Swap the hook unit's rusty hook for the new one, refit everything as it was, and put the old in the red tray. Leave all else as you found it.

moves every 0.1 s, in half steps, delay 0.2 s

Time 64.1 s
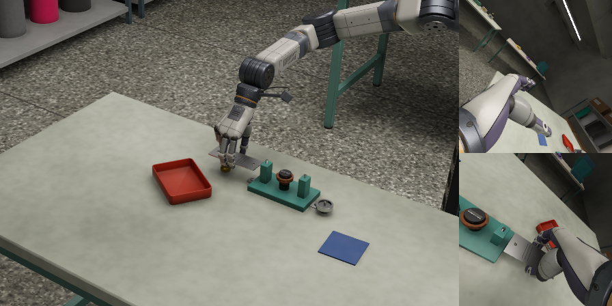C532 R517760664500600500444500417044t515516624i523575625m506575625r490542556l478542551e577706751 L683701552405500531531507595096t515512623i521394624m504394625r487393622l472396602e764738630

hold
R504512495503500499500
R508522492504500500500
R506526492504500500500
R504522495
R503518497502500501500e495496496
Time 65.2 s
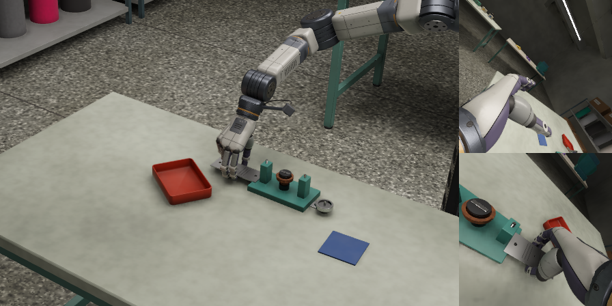C532 R518767662500600503444503417045t515515625i524575625m506575625r490542556l478542551e575706749 L683701552405500531531507595096t515512623i521394624m504394625r487393622l472396602e764738630

Rt500493500i500508500m500508500r500500503l500499501
Rt500496500r500499504l501498505
Rr500499508l500499504
R500498500l500499503
R500486500l500500502
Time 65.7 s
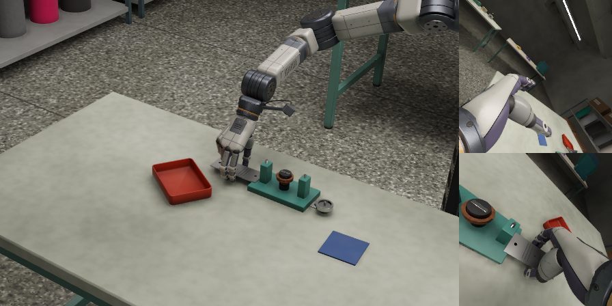C532 R518767662500600503444503417059t514509625i524583625m506584625r490541559l478540554e575706749 L683701552405500531531507595096t515512623i521394624m504394625r487393622l472396602e764738630

R500470500r500500502
R500462500r500500502l501500502
R500462500
R500476500l500500502
Rl500500502
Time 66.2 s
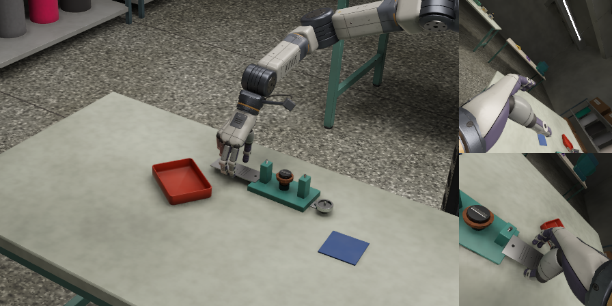C532 R518761662500600503444503417060t514509625i524584625m506584625r490540566l478540557e575704750 L683701552405500531531507595096t515512623i521394624m504394625r487393622l472396602e764738630

hold
hold
Ri500502500m500499500
Rt500495500i498507501m499488496
Rt500487500i495514500m498471481
Rt501482499i494516499m499464463
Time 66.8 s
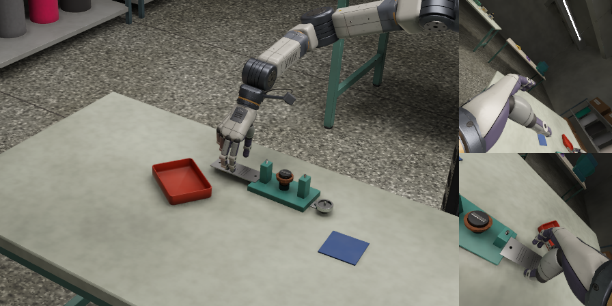C532 R518759662500600504444503417060t514508625i523586626m506582625r490540566l478540560e575704750 L683701552405500531531507595096t515512623i521394624m504394625r487393622l472396602e764738630

Rt501483498i494514497m501473460
Ri496509498m501487471
Rm501496487
Ri499501500m500498493
Rm500500495
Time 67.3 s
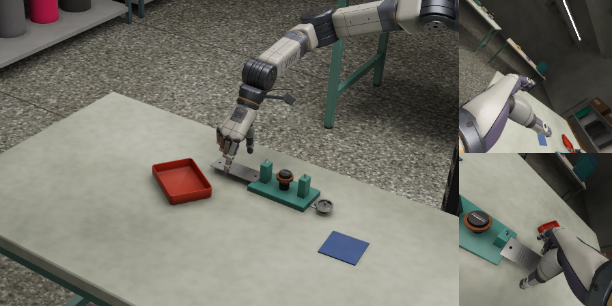C532 R518759662500600503444503417072t515488623i516606623m506544579r490540566l478540560e575704750 L683701552405500531531507595096t515512623i521394624m504394625r487393622l472396602e764738630

hold
hold
R500496500500498500500t500515502i500489502
R503492499500496500500t500517499
R509486495498492499500t500516497i500486499
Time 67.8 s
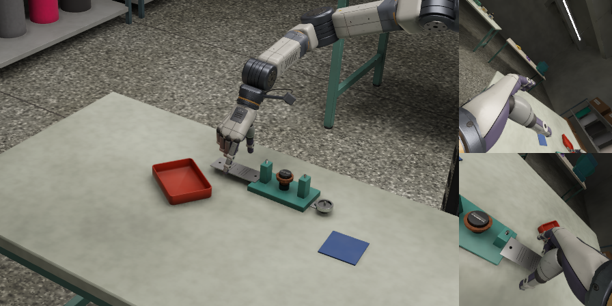C532 R518759662500600504444503417069t515490623i515603624m506544574r490540566l478540560e575704750 L683701552405500531531507595096t515512623i521394624m504394625r487393622l472396602e764738630

R515482489498488499500t500511491i500489493
R524482484498486499500t501512484i500489487
R534482477498486499500t501511486i501488484
R540484473500488500500t501512490i501490488
R542486472500490500500t500509496i501490494
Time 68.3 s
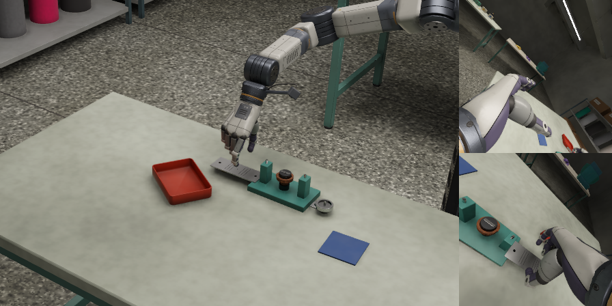C532 R523755659500600502453502412033t517515610i516581613m506544574r490540566l478540560e575703750 L683701552405500531531507595096t515512623i521394624m504394625r487393622l472396602e764738630

R545488471498490499500t499502499i500498498e494492498
R545490471498490499500t500507498i501493497m500500497r500500497l501500498
R545492471498492499500t500501500i500497500m501500500r501500500l501499500
R545492471498492499500m500500501r500500501
R544494469498490499500i499501502r500500501
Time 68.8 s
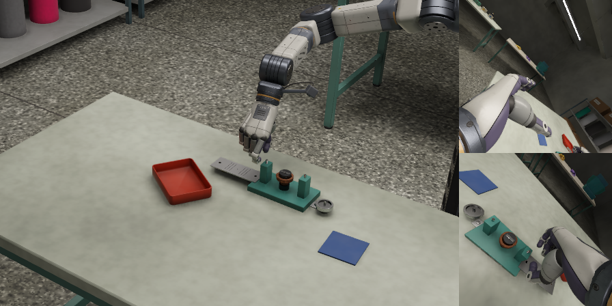C532 R535752651500600501461501408017t517525606i517570606m506544573r490540565l479539559e574702750 L683701552405500531531507595096t515512623i521394624m504394625r487393622l472396602e764738630

R544496469500488500500t501505499i501494498m500500499r500500499l500500499
R540502472500486500500t500499500i500499500m500499500r500500499l500501500
R534506477498486499500t500500501i500501500m500499500r500500501
R523512486499486497500t500498501m500500501r500500501l500500501
R511516494498488499500i500502501
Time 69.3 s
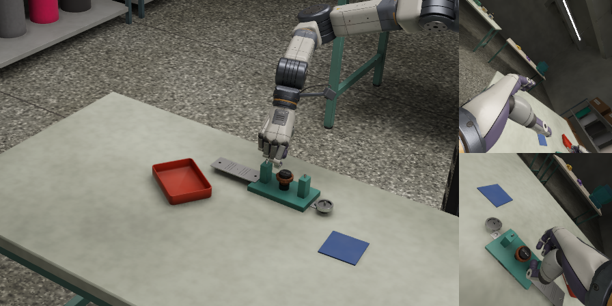C532 R545752645499600501470500404016t517524606i517568607m506543574r490540566l479539559e572701747 L683701552405500531531507595096t515512623i521394624m504394625r487393622l472396602e764738630

R503518497
R500518500
R500516500
R500514500
R500516500
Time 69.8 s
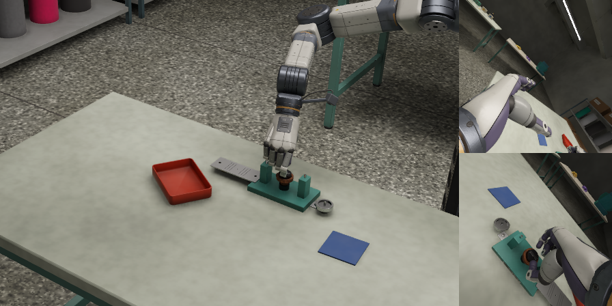C532 R546756644500600500476500403018t517524606i517570608m506543575r490540566l479539560e572702747 L683701552405500531531507595096t515512623i521394624m504394625r487393622l472396602e764738630

R500516500e496492498
R500514500e496492498
R500510500e499498497
hold
hold
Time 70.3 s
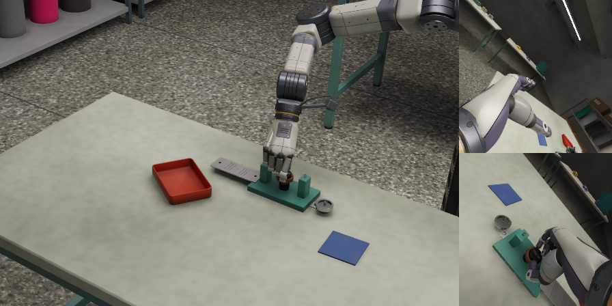C532 R546759644500600500476500403018t517524606i517570608m506543575r490540566l479539560e572701746 L683701552405500531531507595096t515512623i521394624m504394625r487393622l472396602e764738630

hold
Rt500505500i500495500
hold
Ri500495500
Rt500501499i500497499
Rt501508496i502491496m500500497r500500497l500500498
Rt502515493i503485492l501500497
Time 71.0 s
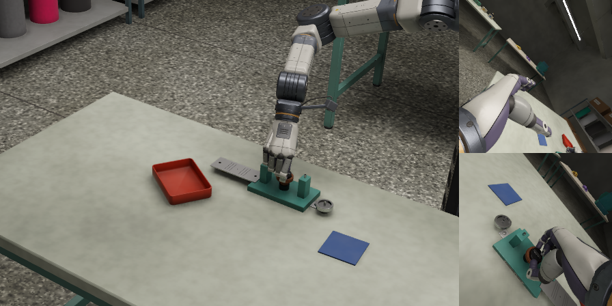C532 R546759644500600500475500403014t517527607i517568608m506543575r490540566l479539560e572701746 L683701552405500531531507595096t515512623i521394624m504394625r487393622l472396602e764738630

Rt502517492i503483491m500500497r500500497
Rt502518492i503482491m500500497r500500497l501501497
Rm500500497r500500497
Rm500500497r500500497l500500498
Rm500500497r500500497l500500498
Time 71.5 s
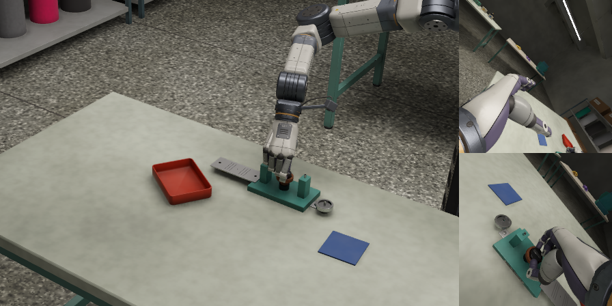C532 R546759644500600500475500403013t517527606i517567607m506544570r490540562l479540556e572701746 L683701552405500531531507595096t515512623i521394624m504394625r487393622l472396602e764738630

hold
R501498503498500499500m500500497r500501497l500501498
R501496503496500500500
R501494503493500501500m500500497l500501498
R501492503493500501500m500501498r499501498
R502490501495500502500
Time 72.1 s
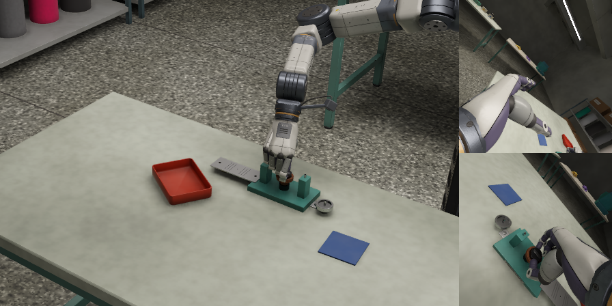C532 R546759644500600498475498403013t518527607i517567607m506544565r491541558l479540553e573702747 L683701552405500531531507595096t515512623i521394624m504394625r487393622l472396602e764738630

R500490500497500503500
R500490500497500501500t501519491m500501499r500502499l500501499
R500490500
R501482498505500498500
R499476497512500497500
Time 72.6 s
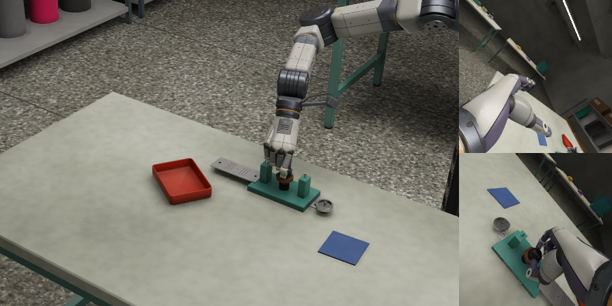C532 R546757644499600494476494403014t518527607i517567607m506545563r490542556l478542551e574703749 L683701552405500531531507595096t515512623i521394624m504394625r487393622l472396602e764738630

R499480497
hold
hold
R500500500
hold
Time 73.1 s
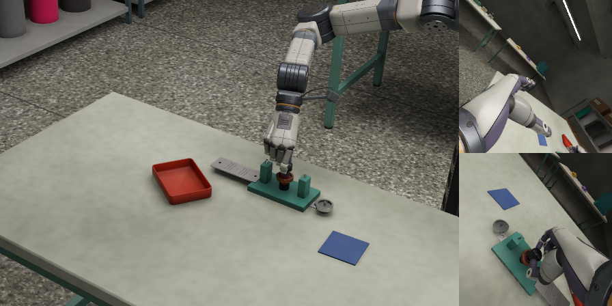C532 R546753644500600500475500403014t518527607i517567607m506545563r490543556l478542551e572701747 L683701552405500531531507595096t515512623i521394624m504394625r487393622l472396602e764738630

Rt501516493i503485494e502508496
Rt500513494i502487495e510528496
Rt500511495i502489496e518546493
Rt500510495i501490495e522554490
Rt501509496i502491496e523556486
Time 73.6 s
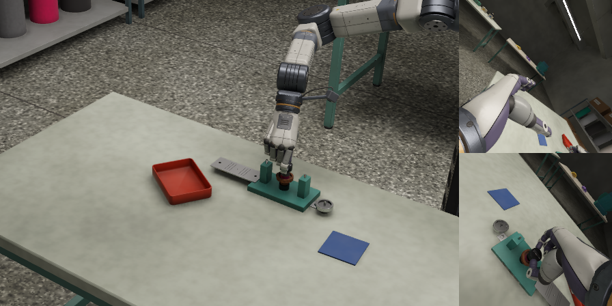C532 R546753644500600500475500403014t517527607i517567608m506545563r490543556l478542551e574705746 L683701552405500531531507595096t515512623i521394624m504394625r487393622l472396602e764738630

R496500494t501508496e519546482
R490502483i501492497e499520476
R475504466e479496463
R458506441i501493497e460480442
R447510421t500507497e453476421
